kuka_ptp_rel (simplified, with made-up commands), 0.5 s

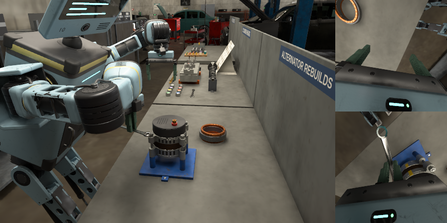R joints 119 31 -88 132 96 -90 -53, 326 -91 998, 1 0 -100, 45 89 1, 12. L joints 137 51 -91 119 112 -98 -20, 399 217 1112, 0 0 -100, -100 0 0, 110. Torso joints 435. Base. Camera 569 -885 1397, -12 92 -38, 99 12 -2

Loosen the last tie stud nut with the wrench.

R: PTP_REL {A1 -0.58, A2 2.50, A3 0.59, A4 0.09, A5 0.06, A6 -0.88, A7 -11.27}
R: GRIP(0.3)
L: PTP_REL {A1 0.02, A2 0.02, A3 0.01, A4 0.05, A5 0.02, A6 0.00, A7 0.03}
